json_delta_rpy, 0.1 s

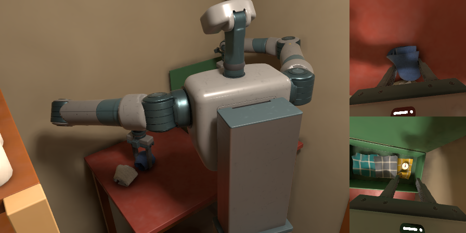R 785 -290 211, 18 -8 -98, 27 -95 13, 59. L 472 288 16, 0 0 -100, -71 -71 0, 67. Base. Camera -761 368 980, 85 -18 -50, -25 -97 -7

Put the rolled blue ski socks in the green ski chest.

{"left": {"position": {"x": 0.0, "y": 0.2, "z": 0.2}, "rotation": {"roll": 0.3, "pitch": -0.2, "yaw": 0.0}, "grip": 0.50}}
